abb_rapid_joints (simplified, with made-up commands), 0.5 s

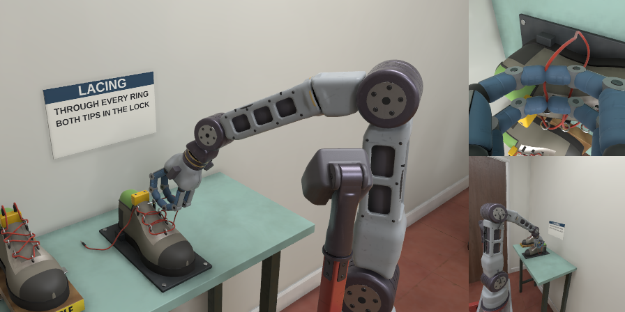R joints -32 -3 121 7 28 -169, 743 286 114, 45 35 -82, -83 -19 -53, 0, tips 19 -6 130, 18 5 130, -18 8 130, -18 -8 130. Torso joints 174. Base. Camera -189 696 697, 76 -51 -41, -55 -84 2
MoveAbsJ [-32.5,-2.9,120.6,6.6,27.9,-169.2], v10, fine, tool0;
g_MoveTo 0.0;
Set_thumb [18.9,-6.5,129.8];
Set_index [18.4,4.9,129.6];
Set_middle [-18.4,7.7,129.9];
Set_ring [-18.4,-7.8,130.3];
Set_torso [173.7];
Set_base [0.0,0.0,0.0];

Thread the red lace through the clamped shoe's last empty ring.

MoveAbsJ [-32.4,-2.9,120.6,6.6,27.9,-169.3], v10, fine, tool0;
g_MoveTo 13.1;
Set_thumb [17.6,-14.1,130.6];
Set_index [18.4,14.8,130.9];
Set_middle [-18.4,14.7,130.9];
Set_ring [-18.4,-14.1,130.4];
Set_base [0.1,0.0,0.0];
